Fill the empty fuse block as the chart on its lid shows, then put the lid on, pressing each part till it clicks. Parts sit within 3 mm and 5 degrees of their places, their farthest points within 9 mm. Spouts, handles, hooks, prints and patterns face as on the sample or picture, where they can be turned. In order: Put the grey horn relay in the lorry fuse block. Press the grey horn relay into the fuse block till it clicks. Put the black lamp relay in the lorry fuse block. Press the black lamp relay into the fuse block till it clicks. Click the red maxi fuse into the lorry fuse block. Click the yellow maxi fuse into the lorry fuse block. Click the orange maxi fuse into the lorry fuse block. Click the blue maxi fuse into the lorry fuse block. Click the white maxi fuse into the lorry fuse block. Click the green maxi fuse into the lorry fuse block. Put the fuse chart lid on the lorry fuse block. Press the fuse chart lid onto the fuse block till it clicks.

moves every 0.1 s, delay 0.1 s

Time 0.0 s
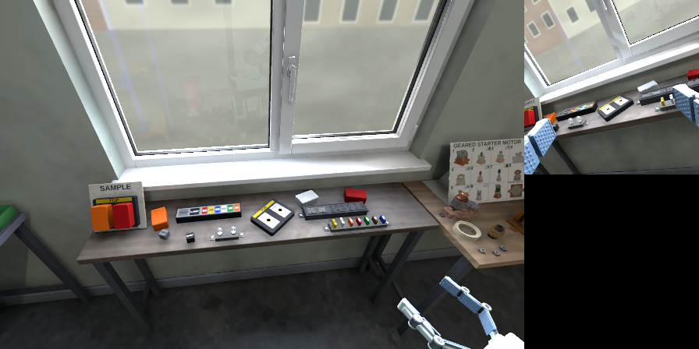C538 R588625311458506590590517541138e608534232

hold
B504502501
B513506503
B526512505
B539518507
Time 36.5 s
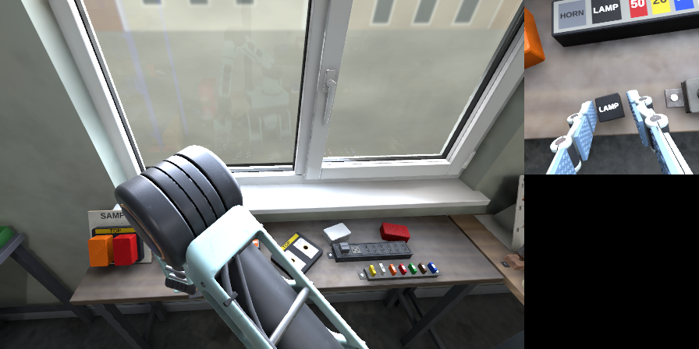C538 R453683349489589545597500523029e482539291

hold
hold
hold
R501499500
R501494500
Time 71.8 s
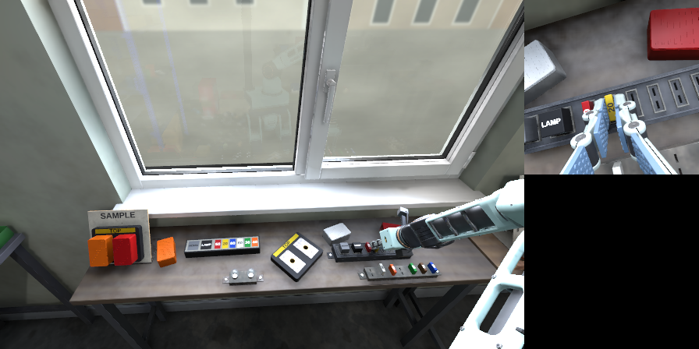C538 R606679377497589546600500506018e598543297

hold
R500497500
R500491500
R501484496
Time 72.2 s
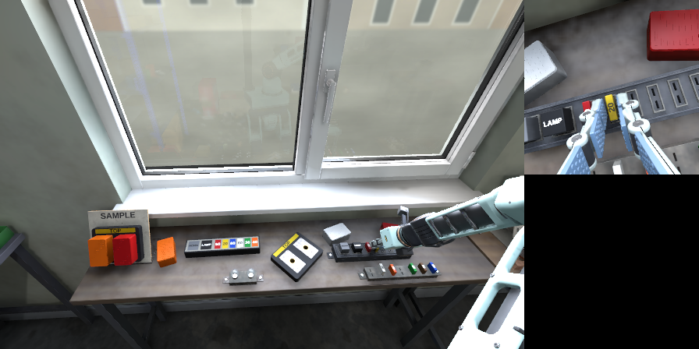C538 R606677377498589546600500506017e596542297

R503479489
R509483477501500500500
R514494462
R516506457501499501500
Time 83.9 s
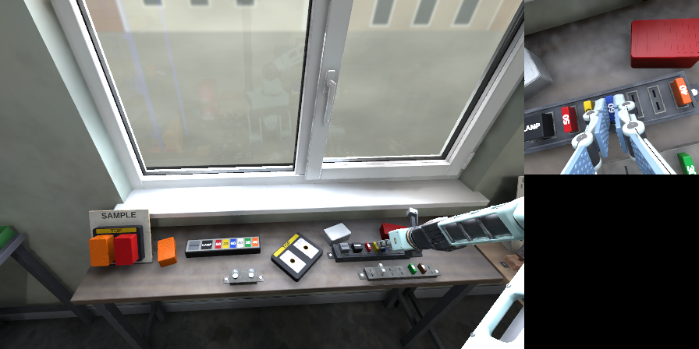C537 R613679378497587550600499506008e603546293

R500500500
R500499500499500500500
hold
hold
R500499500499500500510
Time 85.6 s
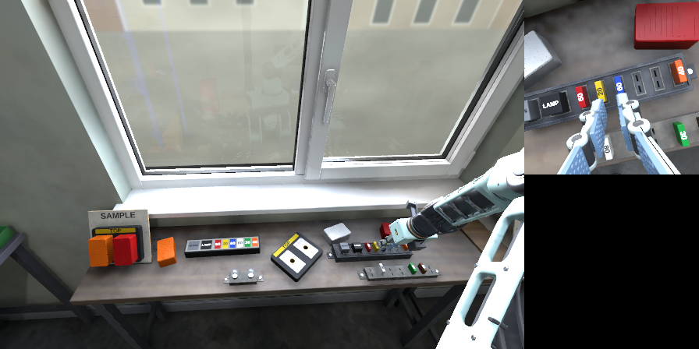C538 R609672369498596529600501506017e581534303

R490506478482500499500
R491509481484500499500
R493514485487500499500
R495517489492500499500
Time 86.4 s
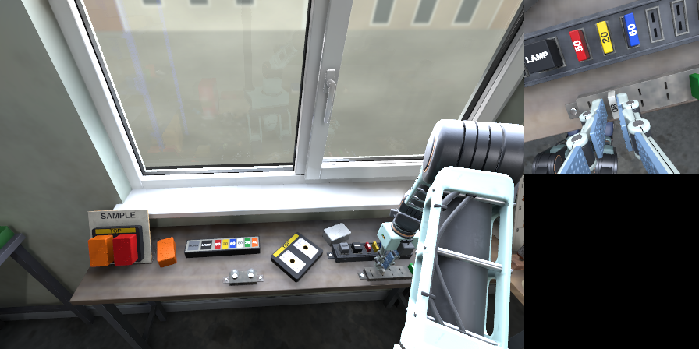C538 R604681358500600499600500506017e570542316

hold
R500501500
hold
hold
R502500499
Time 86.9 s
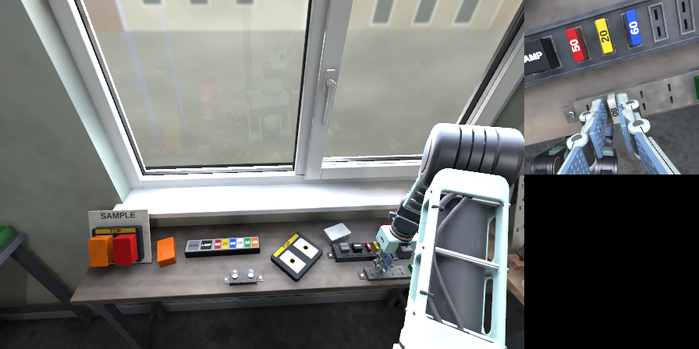C538 R604683358500600500600500506017e571542316

R503500499501500500500
hold
hold
hold
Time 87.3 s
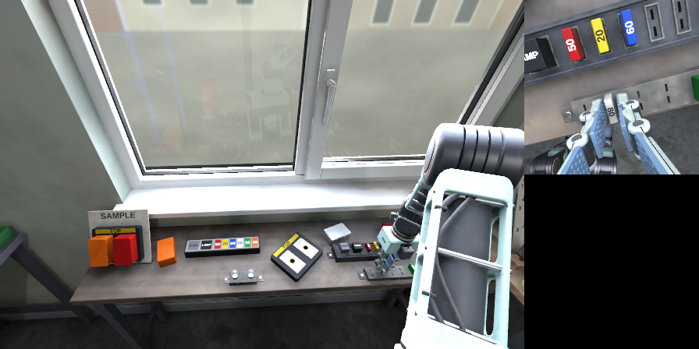C538 R605683358500600500600500506017e572542315

R500501500500500500484
hold
hold
hold
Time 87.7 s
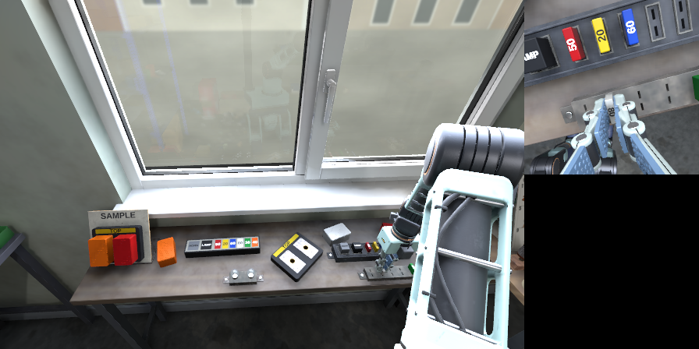C538 R605683358500600500600500506009e572542316

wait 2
R500500498499500500500
R501500496
R501501493498500500500
R501501490497500500500
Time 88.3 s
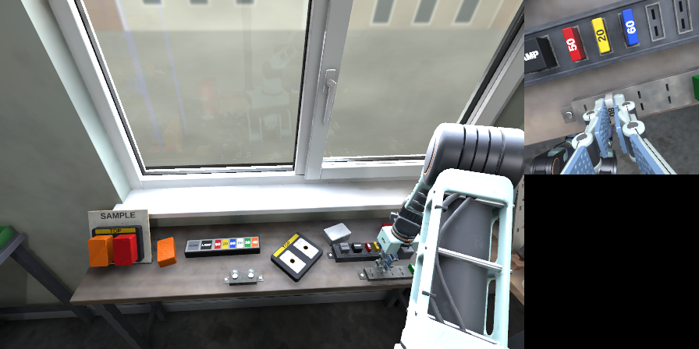C538 R605683358500600500600500506008e572542315

R501502489
hold
hold
hold
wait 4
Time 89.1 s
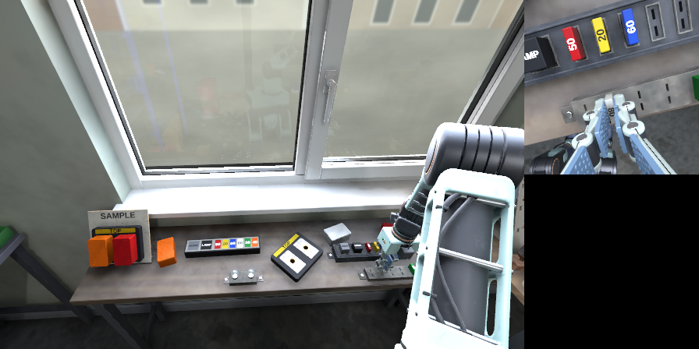C538 R605683357500600501600500506008e572542315

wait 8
R501502488496500500500
R501502487
R501502486495500500500
R501503485
R501503484
R501503483494500500500
R502503482
R502504481
R502504481493500500500
hold
hold
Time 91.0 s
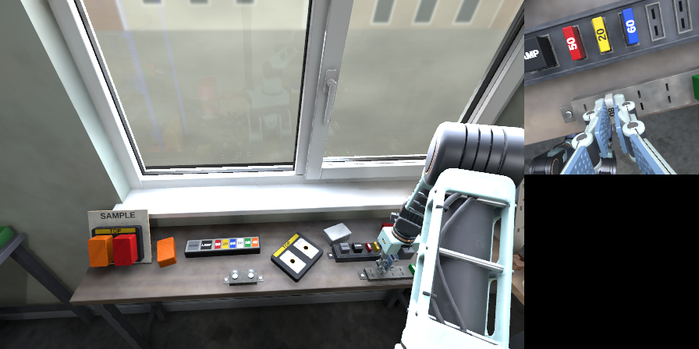C538 R605683357500600501600500506008e572542314

hold
hold
hold
hold
R502504480
hold
hold
hold
hold
hold
hold
hold
hold
hold
R502504480
hold
hold
hold
hold
hold
hold
hold
hold
hold
hold
R502504480
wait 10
R502504480
hold
hold
hold
hold
hold
hold
hold
hold
hold
R502504480
hold
hold
hold
hold
hold
hold
hold
hold
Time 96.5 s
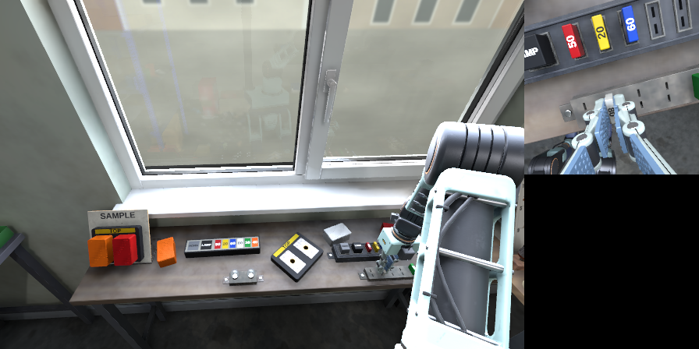C538 R605683356500600501600500507008e572541314

hold
R502504480
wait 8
R502504480
hold
hold
hold
hold
hold
hold
hold
R502504480
hold
hold
hold
hold
hold
hold
hold
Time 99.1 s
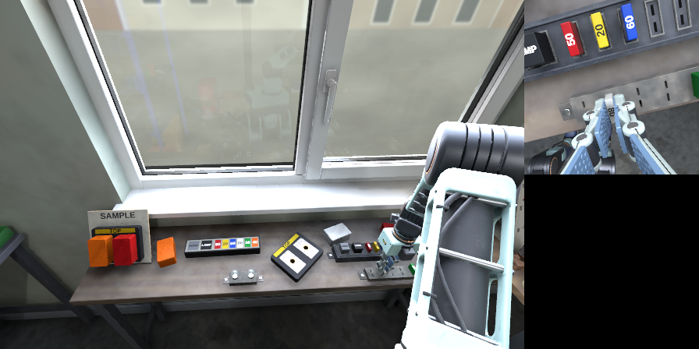C538 R605683356500600501600500507008e572541314

hold
hold
R500503486495501501500
R500502491497501501500
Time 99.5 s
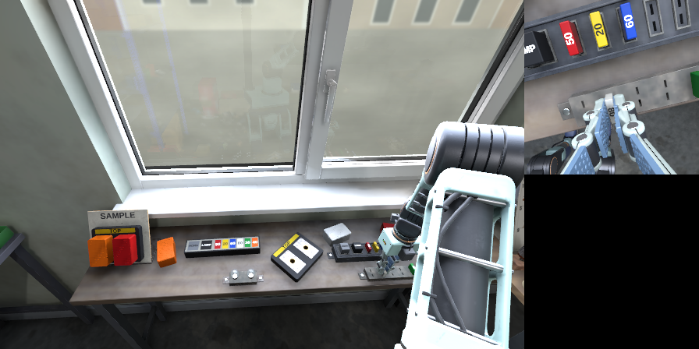C538 R605683356500600500600500506008e572541314

R500501496498501501500
R500500500499500500500
R500500500500500500500
R500500500
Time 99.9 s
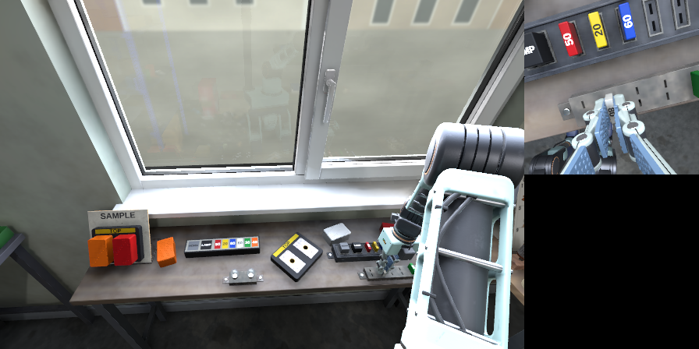C538 R605683357500600500600500506008e572542315

hold
hold
hold
hold
R499500501
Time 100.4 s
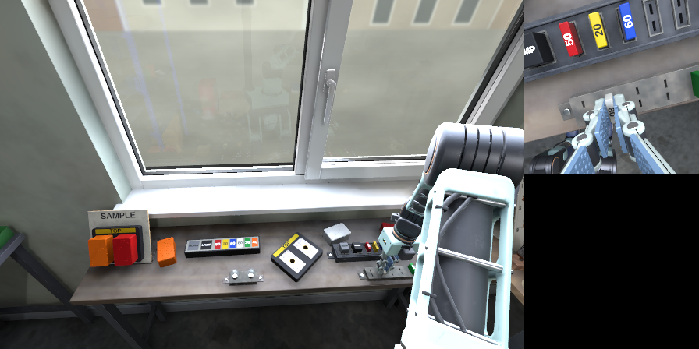C538 R605683357500600500600500506008e572542315

hold
hold
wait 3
R500494500
R500487500
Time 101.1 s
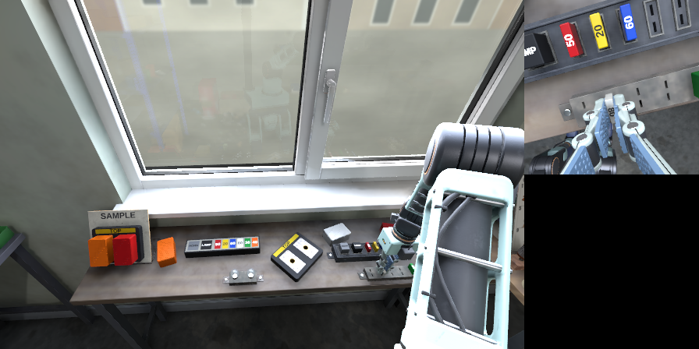C538 R605683357500600500600500506008e571541315

R500477500500499500500
R500472500500496500500
R503475503500487500500
R505482505499476500500e508493490
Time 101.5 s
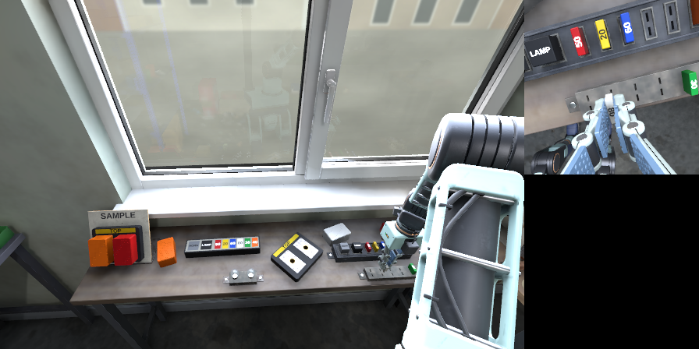C538 R605673357500600501599500511008e569535311

R507490508499466500500
R508494510500459499500
R508498511501456500500
R509499511501454500500
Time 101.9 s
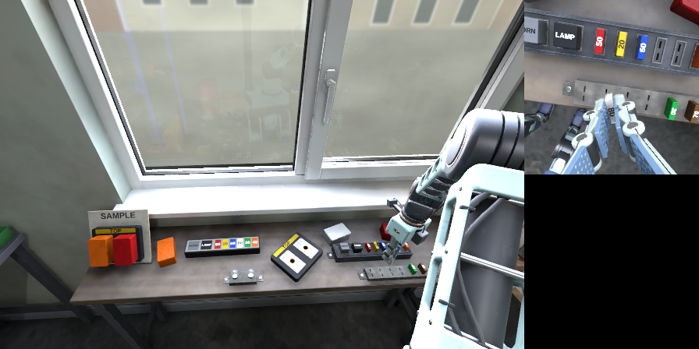C538 R608669361500600500580500560008e576536308

R509500511500454500500
R508500512500454499500
R508500511500455499500e519510496
R508500511501454499500
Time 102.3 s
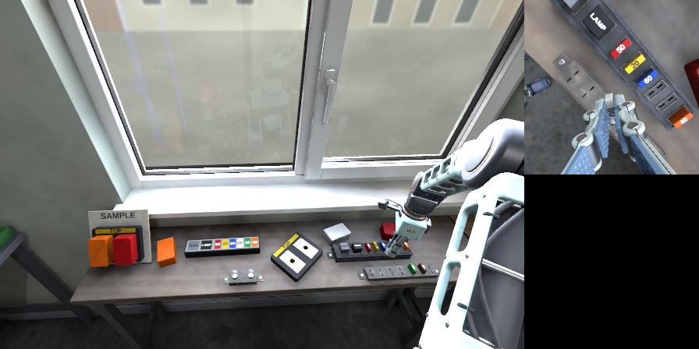C538 R612669366499600500524501597008e583540307

R509500511501454500500
R508500511500454500500
R508500511500455499500
R509500511500454499500
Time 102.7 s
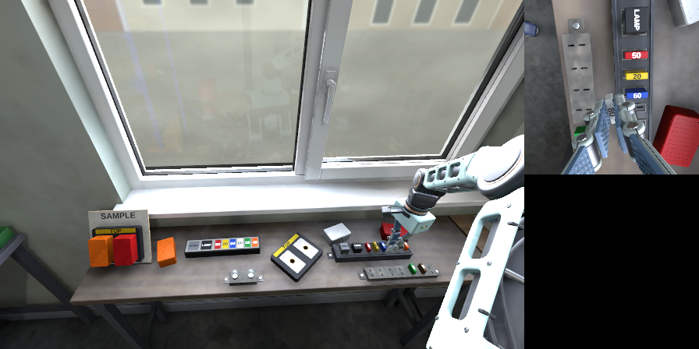C538 R615669371499600499457500590008e590545306

R508500511499454499500
R509500511499454499500
R508501511500455499500e513516499
R508502510500459500500
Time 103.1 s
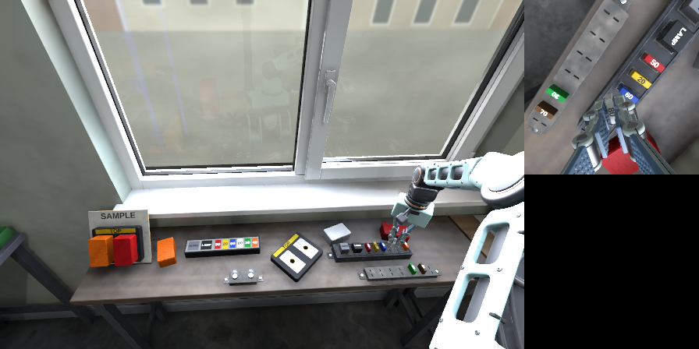C538 R619669375500600498409501542008e596552306

R506504508500466500500
R505507507500474500500
R502511504500484499500
R501512502500493499500
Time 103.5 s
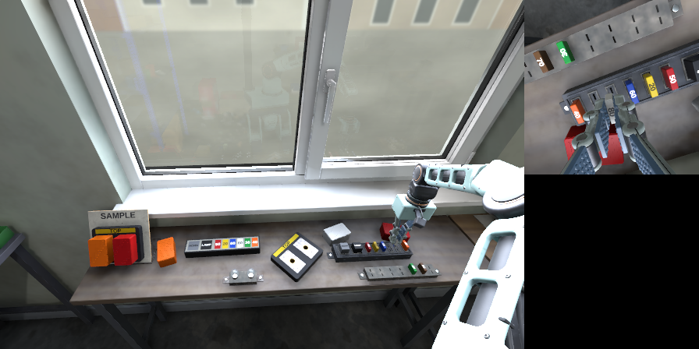C538 R622672379500600498400500496008e598558307

R500508500
hold
R500500500
hold
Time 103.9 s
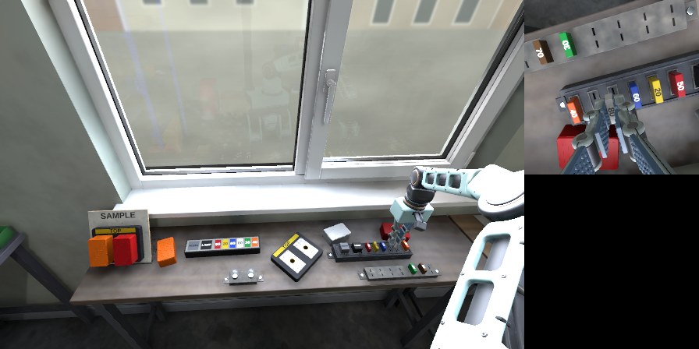C538 R622674379501600498400501494008e598559308

hold
R498502500499500501500
R496504499
R497505500
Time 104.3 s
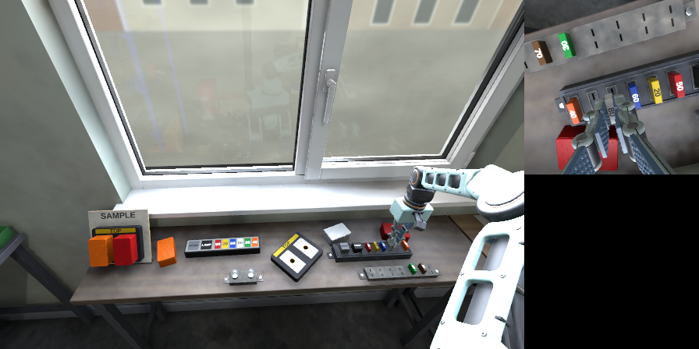C538 R621675379500600497400500494008e598560308

R499505500
hold
hold
hold
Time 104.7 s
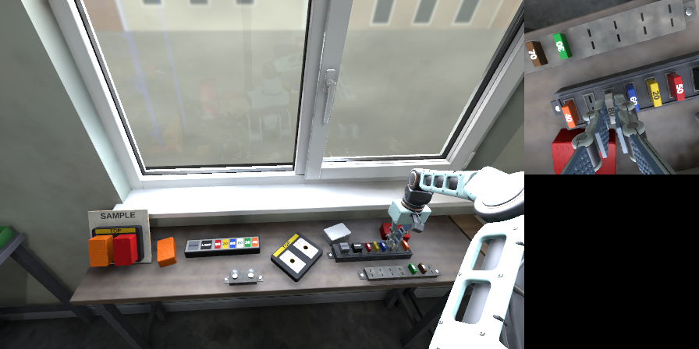C538 R621676379500600497400500494008e598560308

hold
hold
hold
R500500499
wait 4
R501501500
R501504500
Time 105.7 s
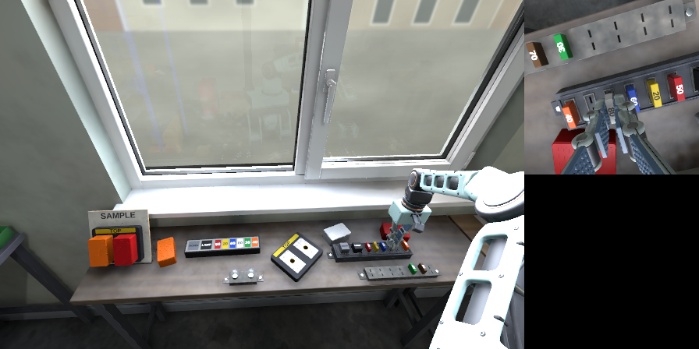C538 R621676379500600497400500495008e599560308

R500507500
R500509501
R501511500
R500515499
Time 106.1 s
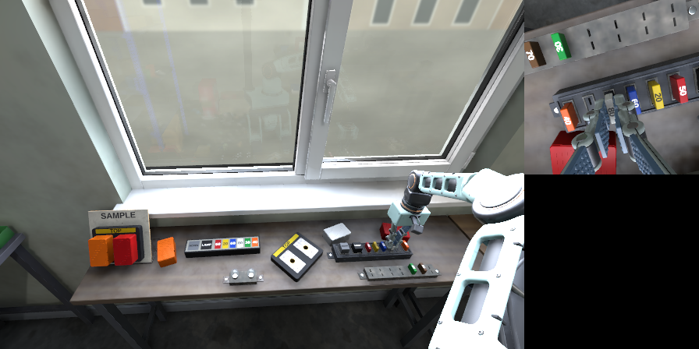C537 R621678379500600498400500494008e599562310

R500519498
R500522498
R500526497
R500526497
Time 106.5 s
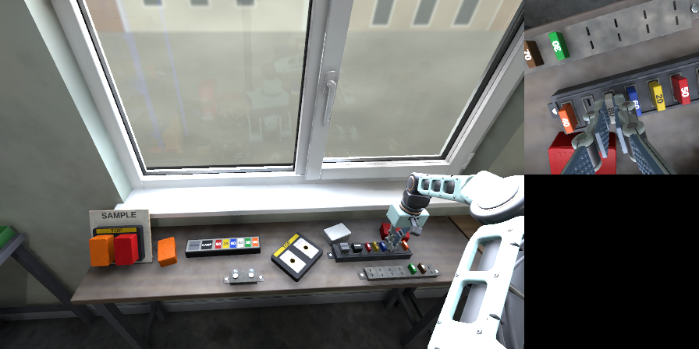C537 R621680380501600499400500494008e600563311

R500523497
R500515498
R500509499
R501503499
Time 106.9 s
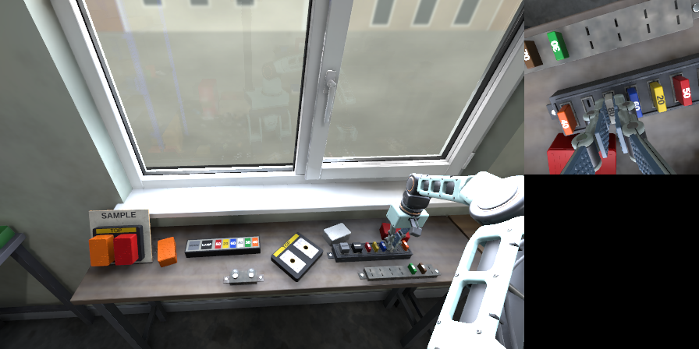C537 R621680379500600498400500494008e599563310

R501499499
R501498499
R501498499499500500500
hold
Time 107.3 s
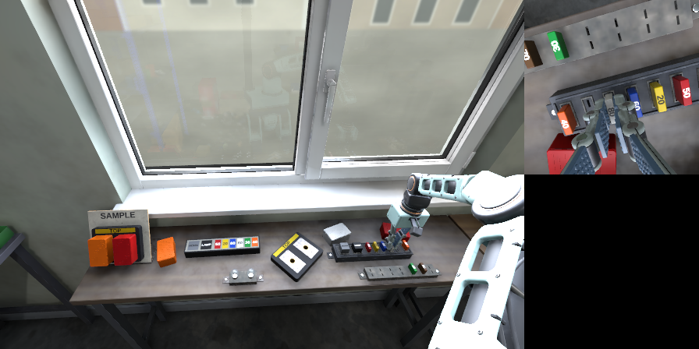C538 R621680379500600498400499494008e599562309

hold
R500498499499500500510
R500498499499500500508
R500498500
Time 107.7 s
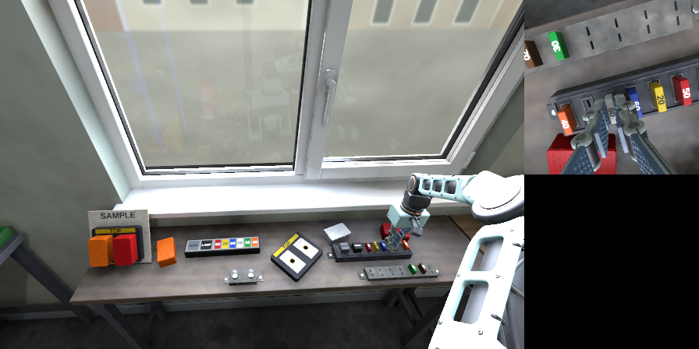C538 R621679379500600498400499494017e599562309

hold
R500498500
R500491499
R502484495e502489492
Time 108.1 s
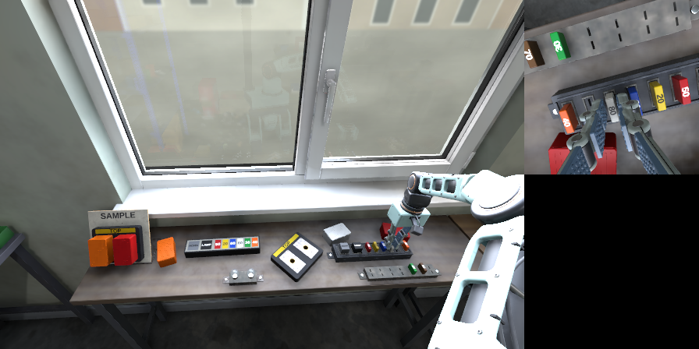C538 R621678379500600497400499494017e599562309

R506480488e505484486
R513484476e508480479
R520494463e513481473
R521505459500500500500
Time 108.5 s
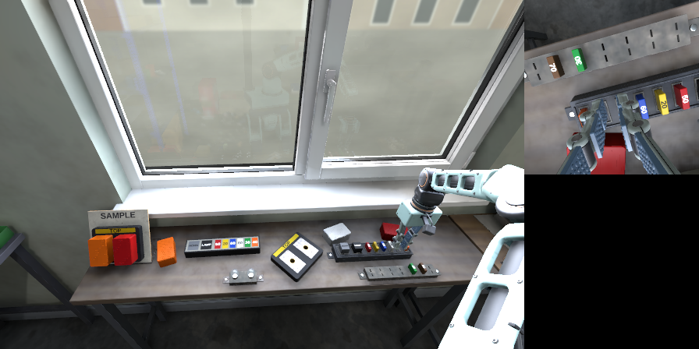C538 R626672369500600498400500494017e602554300

R519513464
R512517477500500500500
R506518490
R501517498
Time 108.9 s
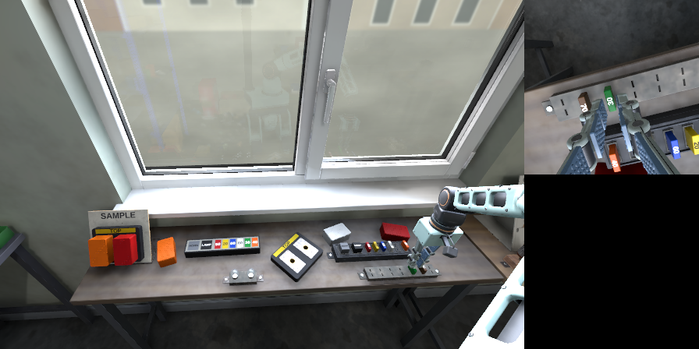C538 R631678358500600498400499494017e606553295

R500515501
R500510500
hold
hold
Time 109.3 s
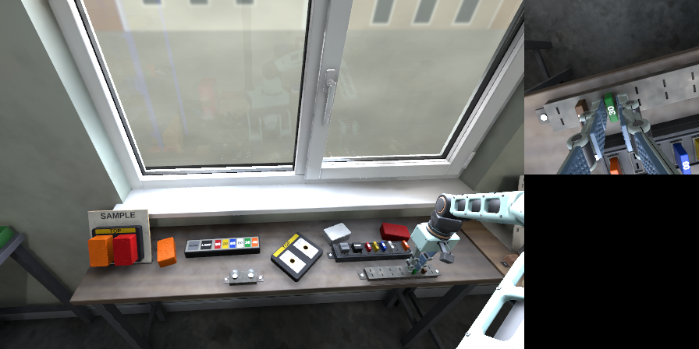C538 R631682358500600498400500494017e607556296

R500500500
hold
R500500500500500500484
hold
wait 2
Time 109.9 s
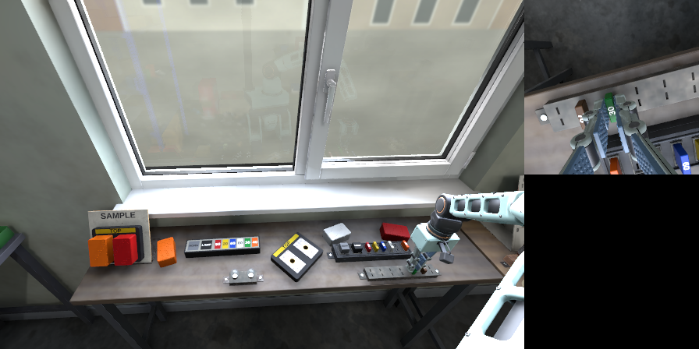C538 R631682358500600498400500494009e607556296

hold
hold
R500497500
R500491500
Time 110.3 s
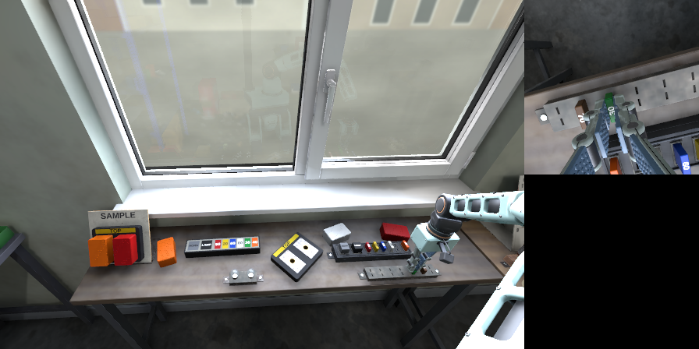C538 R631682358500600498400500494008e607556296

R500482500
R500474500500501500500
R499473501500508500500
R499479504500519500500
